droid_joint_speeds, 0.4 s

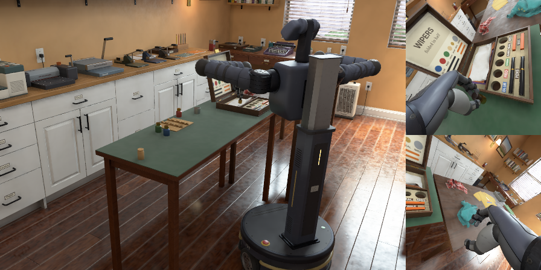R joints 122 84 -115 120 60 -62 52, 520 -398 983, 17 -3 -98, 97 -16 18, 39, tips 15 20 124, 24 74 126, 7 74 125, -10 40 66, -21 39 59. L joints 96 34 -98 113 57 -71 74, 531 61 910, 0 1 -100, -98 22 1, 13, tips 14 -31 124, 24 -59 126, 6 -59 125, -10 -43 56, -22 -42 51. Torso joints 613. Base. Camera -1413 1160 1510, 85 -37 -37, -39 -92 3

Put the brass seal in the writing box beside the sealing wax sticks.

[-0.01, 0.00, 0.00, 0.00, -0.01, 0.00, 0.01, 0.59, 0.000, 0.000, 0.000, 0.000, 0.000, 0.000, 0.000, 0.000, 0.000, 0.000, 0.000, 0.000, 0.000, 0.000, 0.000, -0.05, -0.50, 0.02, -0.64, 0.13, 0.27, -0.41, 1.00, 0.000, 0.000, 0.000, 0.000, 0.000, 0.000, 0.000, 0.000, 0.000, 0.000, 0.000, 0.000, 0.000, 0.000, 0.000, 0.003, 0.000, 0.000, 0.000]
